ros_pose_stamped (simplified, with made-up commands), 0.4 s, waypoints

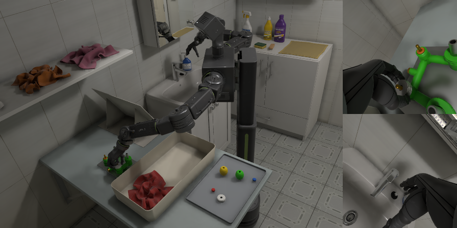R 273 -536 207, 0 0 -100, 90 -43 0, 81, tips 13 -10 103, 18 89 104, 3 90 105, -11 90 102, -24 88 86. L 540 504 63, -2 -1 -100, -86 -51 2, 29, tips 12 -19 104, 20 -60 105, 4 -61 105, -8 -33 50, -18 -33 45. Base. Camera -35 1464 1038, 22 -80 -55, -98 -18 -11
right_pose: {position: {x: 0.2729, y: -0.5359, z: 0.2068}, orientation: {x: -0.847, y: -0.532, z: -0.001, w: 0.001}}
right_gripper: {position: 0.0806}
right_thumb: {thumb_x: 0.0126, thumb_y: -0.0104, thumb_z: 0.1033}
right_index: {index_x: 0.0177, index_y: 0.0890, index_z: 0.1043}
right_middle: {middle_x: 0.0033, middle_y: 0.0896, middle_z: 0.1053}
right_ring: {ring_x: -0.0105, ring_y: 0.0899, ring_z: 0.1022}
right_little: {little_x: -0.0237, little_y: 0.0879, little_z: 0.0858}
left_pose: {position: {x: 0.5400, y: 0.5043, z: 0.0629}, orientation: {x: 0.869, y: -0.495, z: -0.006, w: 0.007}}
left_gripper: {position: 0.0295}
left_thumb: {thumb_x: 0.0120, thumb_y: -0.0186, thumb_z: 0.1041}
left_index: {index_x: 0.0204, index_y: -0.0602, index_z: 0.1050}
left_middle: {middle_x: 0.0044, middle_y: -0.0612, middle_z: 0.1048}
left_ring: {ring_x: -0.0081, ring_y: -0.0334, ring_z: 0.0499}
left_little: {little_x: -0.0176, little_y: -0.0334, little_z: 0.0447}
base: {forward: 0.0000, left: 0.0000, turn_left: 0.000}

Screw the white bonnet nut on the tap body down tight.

right_pose: {position: {x: 0.2732, y: -0.5359, z: 0.2067}, orientation: {x: -0.847, y: -0.532, z: -0.001, w: 0.001}}
left_pose: {position: {x: 0.5400, y: 0.5055, z: 0.0629}, orientation: {x: 0.607, y: -0.795, z: -0.003, w: 0.004}}
left_gripper: {position: 0.0149}
left_thumb: {thumb_x: 0.0136, thumb_y: -0.0371, thumb_z: 0.0992}
left_index: {index_x: 0.0192, index_y: -0.0505, index_z: 0.1030}
left_middle: {middle_x: 0.0054, middle_y: -0.0512, middle_z: 0.1018}
left_ring: {ring_x: -0.0081, ring_y: -0.0344, ring_z: 0.0479}
left_little: {little_x: -0.0176, little_y: -0.0344, little_z: 0.0437}
